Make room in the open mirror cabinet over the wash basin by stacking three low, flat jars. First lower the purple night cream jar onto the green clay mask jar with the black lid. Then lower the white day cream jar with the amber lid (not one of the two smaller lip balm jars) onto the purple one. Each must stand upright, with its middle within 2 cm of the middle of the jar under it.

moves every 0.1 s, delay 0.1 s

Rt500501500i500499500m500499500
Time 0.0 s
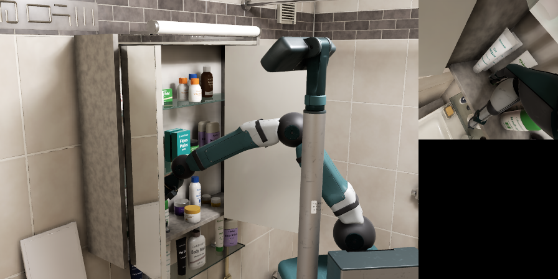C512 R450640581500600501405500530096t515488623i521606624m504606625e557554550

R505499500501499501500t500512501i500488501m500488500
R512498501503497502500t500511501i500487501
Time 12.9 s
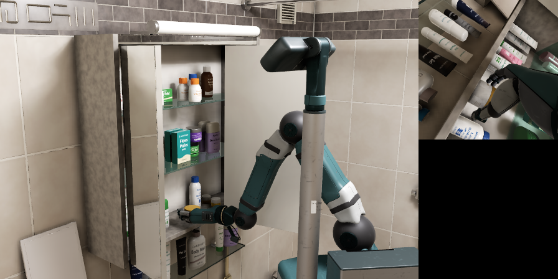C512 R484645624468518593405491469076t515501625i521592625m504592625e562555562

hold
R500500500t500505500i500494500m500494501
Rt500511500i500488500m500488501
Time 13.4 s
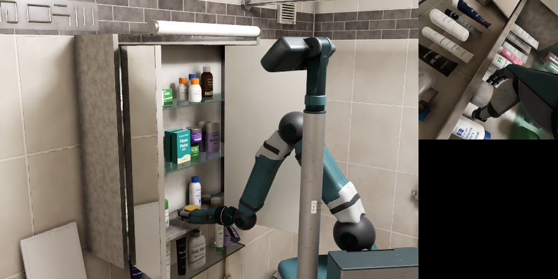C512 R484645624468518593405491469066t515505625i521587625m504586626e561556563

Rt500509500i500495500m500494500
Rt500499500i499500500m500499500
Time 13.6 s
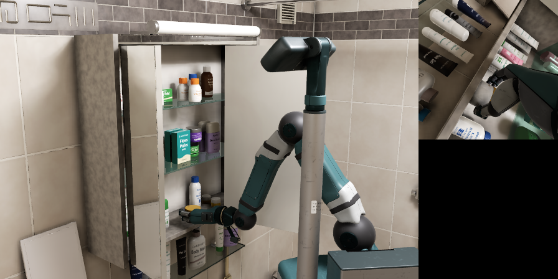C512 R484645624468518593405491469055t515510625i521580625m504581626e561556563

Rt500504500i500499500m500499499
Rt500508499i500496499m500498498
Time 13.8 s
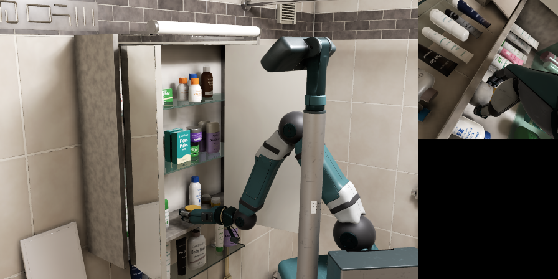C512 R484645624468518593405491469055t515510625i521579625m504580626e561556563

Rt501511499i500494499m500497499
Rm500496499
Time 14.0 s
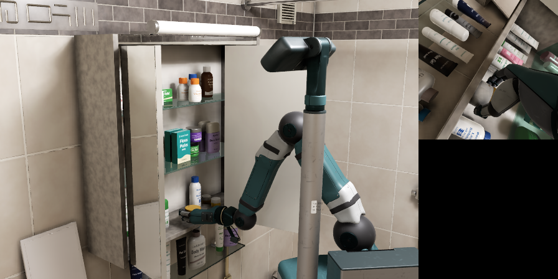C512 R484645624468518593405491469053t515511625i521579625m504580625e561556563

Rt501511499i500493500m500494500
hold
hold
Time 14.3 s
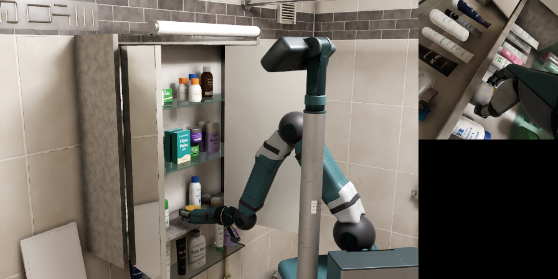C512 R484645624468518593405491469053t515511624i521578625m504580625e561556563

R502491500
R504481499
